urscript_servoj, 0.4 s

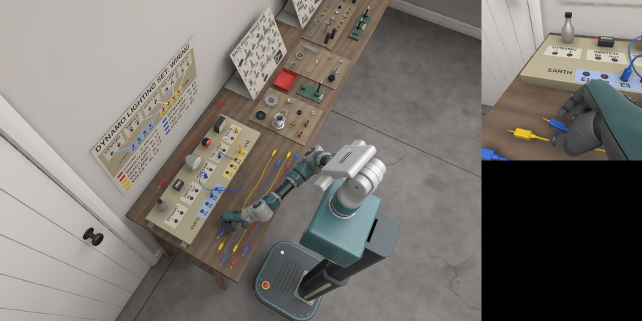R joints 22 29 -76 105 -13 -49 108, 402 104 4, 6 59 -81, 100 -9 1, 12, tips 15 27 125, 15 66 126, 6 43 74, -10 40 65, -22 39 59. Torso joints 878. Base. Camera 161 444 1482, 21 -41 -89, -87 -49 2
servoj([0.3864, 0.4980, -1.3291, 1.8386, -0.2237, -0.8543, 1.8827])
rq_move(222)
set_thumb([0.015, 0.027, 0.125])
set_index([0.015, 0.066, 0.126])
set_middle([0.006, 0.043, 0.074])
set_ring([-0.010, 0.040, 0.065])
set_little([-0.022, 0.039, 0.059])
set_torso([0.878])
set_base([0.000, 0.000, 0.0000])

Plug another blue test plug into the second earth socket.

servoj([0.3365, 0.4428, -1.2980, 1.8053, -0.3225, -0.9456, 1.9681])
rq_move(223)
set_ring([-0.010, 0.040, 0.066])
set_little([-0.021, 0.039, 0.059])
set_base([0.000, 0.000, 0.0002])
